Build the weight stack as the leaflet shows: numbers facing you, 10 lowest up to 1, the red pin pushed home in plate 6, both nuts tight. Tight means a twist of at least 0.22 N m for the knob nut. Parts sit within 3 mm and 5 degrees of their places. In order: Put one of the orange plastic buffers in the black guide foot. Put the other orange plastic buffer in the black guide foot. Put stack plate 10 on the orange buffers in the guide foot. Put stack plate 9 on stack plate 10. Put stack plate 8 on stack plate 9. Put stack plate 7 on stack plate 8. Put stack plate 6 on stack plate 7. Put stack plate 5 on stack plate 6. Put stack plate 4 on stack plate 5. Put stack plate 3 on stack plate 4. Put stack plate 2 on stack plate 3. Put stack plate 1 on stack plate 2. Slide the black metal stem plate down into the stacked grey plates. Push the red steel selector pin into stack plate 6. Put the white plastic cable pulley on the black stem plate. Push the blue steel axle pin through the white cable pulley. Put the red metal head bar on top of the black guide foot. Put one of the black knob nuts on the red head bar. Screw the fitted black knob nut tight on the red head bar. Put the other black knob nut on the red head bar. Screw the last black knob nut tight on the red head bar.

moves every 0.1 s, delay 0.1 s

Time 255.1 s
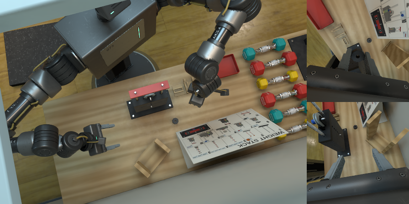C579 R462757264562577519529500404072e357712249 L541753305499600500469499405033e564671363

L450456511500471500500e467470510
L450458511500472501500e469475507
L455463510501476501500e470478507
L462470508501481501500e471480508
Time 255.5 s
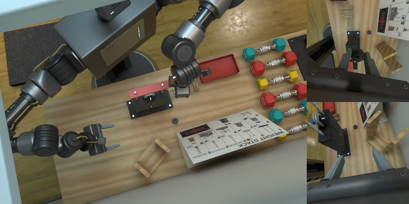C579 R461757264562577519529500404072e357712249 L521734310500600499510499400033e551658367

L473480505500488501500e479486506
L484489503500494501500
L493495502
hold
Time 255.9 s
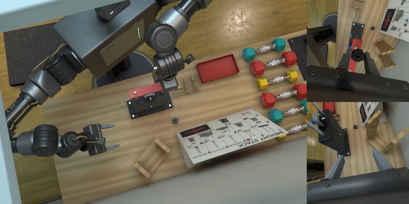C579 R461757264562577519529500404072e357712249 L509725312499600499528500404033e542652370

hold
hold
hold
L500507500
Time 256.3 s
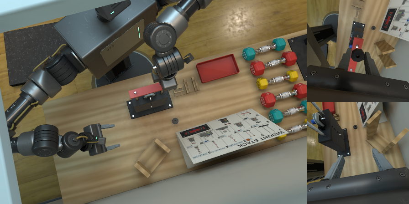C579 R462757264562577519529500404072e357712249 L509725312499600500529500404033e542652370

L500514500
L500520501
L499521501
L499518502
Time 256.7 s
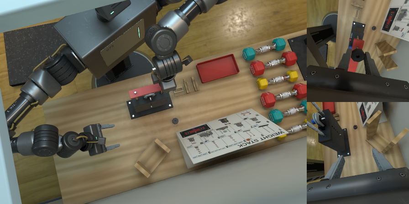C579 R462757264562577519529500404072e356712250 L509731312499600500529500404033e545654367

L499512501
L500508500
L500505500500500499500
L500503500
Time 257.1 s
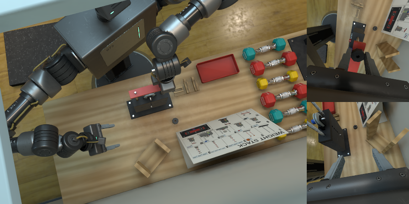C579 R462757264562577518529500404072e357712249 L509736313499600500529500404033e547657365

hold
hold
L501501500500522500500
L501501500500544500500e495494506
L501501500500555500500
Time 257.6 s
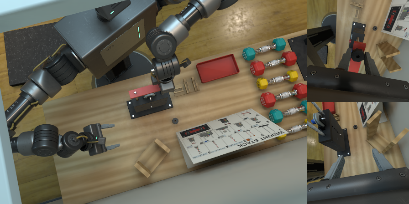C579 R462757264562577518529500404072e357712249 L508736313499600500519500402033e547657365

L501501500500556500500
L501501500500555500500
L501501500500556500500e491492506
L501501500500555500500
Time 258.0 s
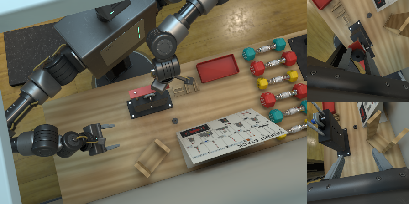C579 R461757264562577519529500404072e356712250 L508736313499600500444500417033e544655367

L501501500500556500500
L501501500500557500500
L501501501500556500500e490493507
L501501501500556500500
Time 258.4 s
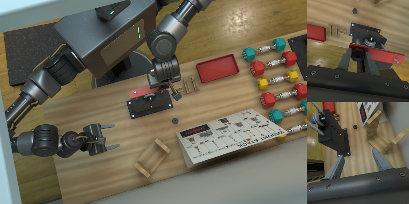C579 R461757264562577519529500404072e357712249 L508736313500600501402500482033e541652369

L501501501500555500500
L502501501500555500500
L502501501500556500500e489493506
L502501500500556500500
